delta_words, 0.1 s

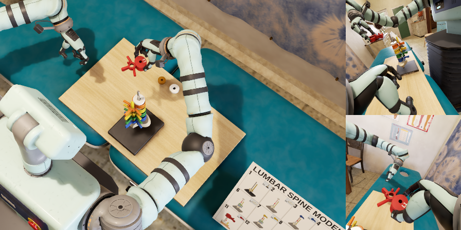R -40 1306 719, -37 89 -25, -58 -1 82, 23, tips 13 15 104, 13 63 105, 5 38 53. L -271 1424 779, -17 90 -39, -91 1 42, 30, tips 13 -10 91, 13 -69 91, 5 -36 63. Camera 2339, 4 92 38, 100 -4 0

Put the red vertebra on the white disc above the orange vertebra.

R left 3 up 25 near 46 ccw 14 tipleft 1 close 15t501512498i501488498m500500500 L away 1 open 1t500500500i500500500m500500500
